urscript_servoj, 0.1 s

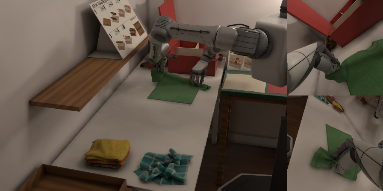R joints 49 37 -61 98 80 -55 -34, 588 -32 17, 0 3 -100, -2 100 3, 15, tips 15 31 134, 25 60 136, 6 65 135, -11 65 132. L joints 88 40 -123 71 -12 0 116, 787 104 94, 20 1 -98, -70 70 -14, 0, tips 17 -43 135, 26 -55 136, 9 -55 136, -11 -51 131. Torso joints 735. Base. Camera -706 1358 888, 72 -53 -45, -61 -79 -4
servoj([0.8578, 0.6424, -1.0612, 1.7035, 1.4032, -0.9674, -0.5910]) # right
rq_move(218) # right
set_thumb([0.015, 0.031, 0.134]) # right
set_index([0.025, 0.060, 0.136]) # right
set_middle([0.006, 0.065, 0.135]) # right
set_ring([-0.011, 0.065, 0.132]) # right
servoj([1.5306, 0.6999, -2.1552, 1.2422, -0.2110, -0.0039, 2.0319]) # left
rq_move(255) # left
set_thumb([0.017, -0.043, 0.135]) # left
set_index([0.026, -0.055, 0.136]) # left
set_middle([0.009, -0.055, 0.136]) # left
set_ring([-0.011, -0.051, 0.131]) # left
set_torso([0.735])
set_base([0.000, 0.000, 0.0000])

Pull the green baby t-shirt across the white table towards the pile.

servoj([0.8547, 0.6415, -1.0610, 1.7000, 1.4059, -0.9650, -0.5966]) # right
rq_move(239) # right
set_thumb([0.016, 0.035, 0.134]) # right
set_index([0.025, 0.054, 0.135]) # right
set_middle([0.006, 0.060, 0.135]) # right
set_ring([-0.011, 0.059, 0.132]) # right
servoj([1.5303, 0.6997, -2.1547, 1.2412, -0.2109, -0.0033, 2.0315]) # left
set_thumb([0.023, -0.085, 0.111]) # left
set_index([0.018, -0.029, 0.123]) # left
set_middle([0.006, -0.042, 0.128]) # left
set_base([0.000, 0.000, 0.0002])
